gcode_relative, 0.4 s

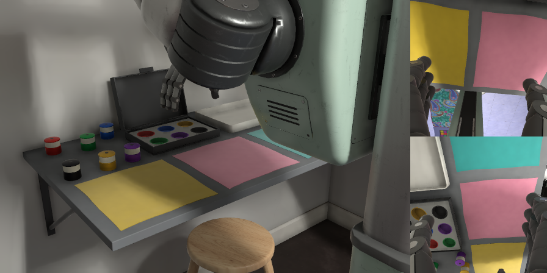R 526 -260 205, 0 0 -100, -100 1 0, 126, tips 0 -73 145, 23 72 147, 0 72 147, -23 72 147. L 487 -23 192, 0 0 -100, 3 -100 0, 126, tips 0 73 145, 23 -71 147, 0 -71 147, -23 -71 147. Base. Camera -349 582 479, 74 -57 -35, -61 -79 -1

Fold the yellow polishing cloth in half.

T1 G91 G1 X2.7 Y15.2 Z-2.8 A0.0 B0.0 C0.0 S97.8
T1 M100 (thumb) 0.0 11.4 -0.1
T1 M100 (index) 0.0 -13.7 -0.2
T1 M100 (middle) 0.0 -13.7 -0.2
T1 M100 (ring) 0.0 -13.7 -0.2
T2 G91 G1 X8.5 Y40.7 Z-4.0 A0.1 B0.0 C7.5 S97.7
T2 M100 (thumb) 0.0 -11.5 0.5
T2 M100 (index) 0.0 13.5 0.4
T2 M100 (middle) 0.0 13.5 0.4
T2 M100 (ring) 0.0 13.5 0.4
